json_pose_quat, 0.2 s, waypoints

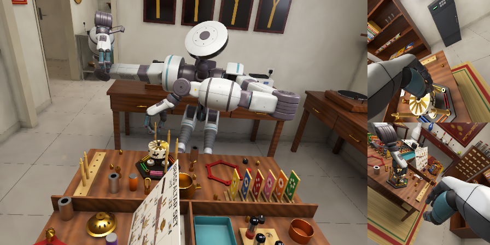R 422 -477 1154, 0 0 -100, 94 34 0, 24, tips 21 35 153, 30 80 155, 6 81 154. L 583 -146 925, 1 1 -100, -45 89 0, 1, tips 23 -49 153, 30 -69 152, 6 -71 152. Base. Camera 1547 155 1475, -88 -15 -44, -21 97 8
{"right": {"position": [0.422, -0.477, 1.154], "rotation": [0.000, 0.575, 0.818, 0.000], "gripper": 0.024, "thumb": [0.021, 0.035, 0.153], "index": [0.030, 0.080, 0.155], "middle": [0.006, 0.081, 0.154]}, "left": {"position": [0.583, -0.146, 0.925], "rotation": [0.005, -0.231, 0.973, 0.002], "gripper": 0.001, "thumb": [0.023, -0.049, 0.153], "index": [0.030, -0.069, 0.152], "middle": [0.006, -0.071, 0.152]}, "base": [0.000, 0.000, 0.000]}

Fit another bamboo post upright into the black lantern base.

{"right": {"thumb": [0.022, 0.035, 0.153], "index": [0.030, 0.080, 0.154]}, "left": {"position": [0.580, -0.153, 0.918], "thumb": [0.023, -0.057, 0.150], "index": [0.030, -0.066, 0.151], "middle": [0.007, -0.067, 0.150]}}
